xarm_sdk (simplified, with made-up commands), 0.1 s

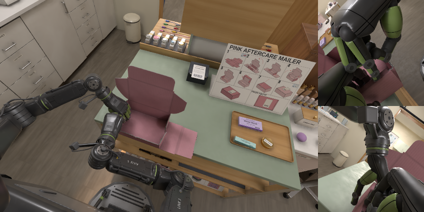R 407 98 940, 50 14 -86, 83 21 51, 0, tips 21 44 80, 17 47 124, 6 44 75, -10 40 66, -22 39 60. L 447 100 892, -3 0 -100, 11 99 -1, 20, tips 14 -30 124, 21 -66 126, 4 -65 125, -12 -63 121, -27 -65 109. Base. Camera 146 -167 1580, 54 13 -83, 32 -95 5
right.set_servo_cartesian([406.9, 98.3, 939.8, 149.1, -0.4, 104.6])
right.set_gripper_position(0)
right.move_thumb(20.9, 44.3, 80.1)
right.move_index(17.2, 47.4, 124.4)
right.move_middle(6.0, 43.7, 74.7)
right.move_ring(-10.0, 39.9, 66.1)
right.move_little(-22.4, 39.0, 59.6)
left.set_servo_cartesian([447.0, 100.1, 891.7, -179.7, -1.7, 173.8])
left.set_gripper_position(178)
left.move_thumb(14.5, -30.5, 124.2)
left.move_index(21.3, -65.9, 125.5)
left.move_middle(4.3, -65.2, 125.1)
left.move_ring(-12.4, -63.4, 121.4)
left.move_little(-27.3, -65.1, 108.8)
base.move(0.0, 0.0, 0.0)

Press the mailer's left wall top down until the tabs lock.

right.set_servo_cartesian([412.0, 95.2, 928.4, 151.5, -0.2, 104.5])
right.move_thumb(20.9, 44.5, 79.8)
right.move_index(17.9, 44.8, 123.1)
right.move_middle(6.0, 46.0, 76.7)
right.move_ring(-10.0, 39.8, 65.9)
right.move_little(-22.4, 39.0, 59.5)
left.set_servo_cartesian([445.0, 97.1, 897.2, -179.7, 0.2, 173.2])
left.set_gripper_position(177)
left.move_thumb(14.6, -30.0, 124.3)
left.move_index(21.2, -65.0, 126.0)
left.move_middle(4.3, -64.7, 124.8)
left.move_ring(-12.4, -64.0, 121.4)
left.move_little(-27.4, -66.0, 108.8)
base.move(-0.1, -0.1, 0.0)
